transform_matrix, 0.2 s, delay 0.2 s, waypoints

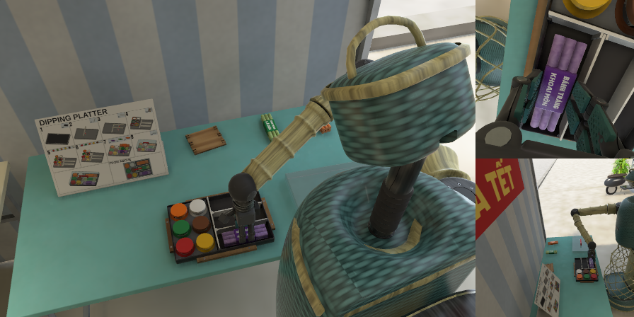R 489 70 851, 0 0 -100, 99 -16 0, 49. Base. Camera -215 349 2039, 63 -24 -74, -38 -92 -3
matrix: 0.165 0.986 0.003 0.489 0.986 -0.165 -0.003 0.070 -0.002 0.003 -1.000 0.851; gripper: 0.049
base: 0.000 0.000 0.000

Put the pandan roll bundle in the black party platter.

matrix: 0.282 0.959 0.005 0.525 0.959 -0.282 -0.002 0.047 -0.001 0.005 -1.000 0.917; gripper: 0.075
